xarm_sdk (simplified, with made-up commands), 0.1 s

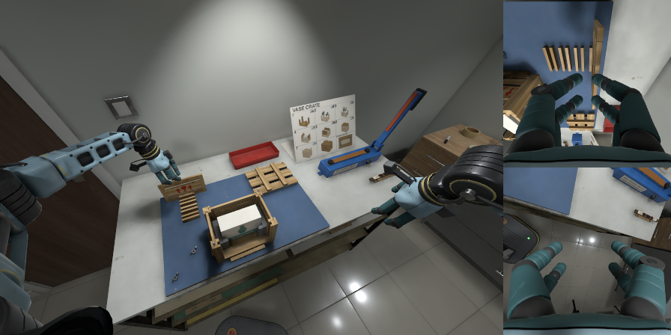R 432 -311 311, 37 -8 -93, 67 -67 32, 67, tips 18 -42 131, 19 41 131, -19 42 131, -19 -41 131. L 543 382 174, 9 -19 -98, 87 49 -2, 12, tips 18 14 131, 19 -14 131, -19 -14 131, -19 14 131. Base. Camera 133 12 712, 68 10 -72, 14 -99 0
right.set_servo_cartesian([432.4, -311.2, 311.3, 161.0, -11.3, 48.8])
right.set_gripper_position(511)
right.move_thumb(18.3, -41.9, 131.0)
right.move_index(18.6, 41.4, 130.9)
right.move_middle(-18.6, 41.8, 130.9)
right.move_ring(-18.6, -41.4, 131.1)
left.set_servo_cartesian([543.3, 382.1, 174.0, -179.1, 12.4, 119.8])
left.set_gripper_position(89)
left.move_thumb(18.3, 14.0, 130.9)
left.move_index(18.6, -14.0, 131.1)
left.move_middle(-18.6, -14.2, 130.6)
left.move_ring(-18.6, 14.5, 130.6)
base.move(0.0, 0.0, 0.0)

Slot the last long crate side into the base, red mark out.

right.set_servo_cartesian([432.5, -311.2, 311.3, 161.0, -11.3, 48.8])
right.move_thumb(18.3, -41.7, 131.0)
right.move_index(18.6, 42.2, 130.9)
right.move_middle(-18.6, 42.7, 130.9)
right.move_ring(-18.6, -42.2, 131.0)
left.set_servo_cartesian([550.7, 402.2, 159.1, -179.6, 12.1, 119.8])
left.set_gripper_position(93)
left.move_thumb(18.3, 14.2, 131.0)
left.move_index(18.6, -14.4, 131.2)
left.move_middle(-18.6, -13.8, 130.6)
left.move_ring(-18.6, 14.6, 130.5)
